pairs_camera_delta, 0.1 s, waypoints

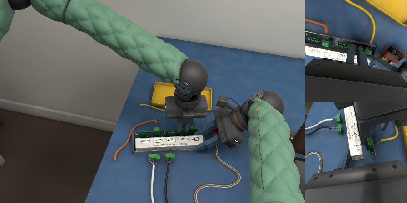R 140 114 830, -73 48 49, -6 -76 65, 34. L 90 78 846, -1 66 75, 100 -4 5, 10. Camera 728, 1 -66 -75

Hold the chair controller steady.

R: position x=+0 y=+0 z=+0 rotation rx=+0.1 ry=+0.4 rz=-0.7 grip=-33 | L: position x=+0 y=-2 z=-1 rotation rx=-0.1 ry=+0.6 rz=-0.2 grip=-10
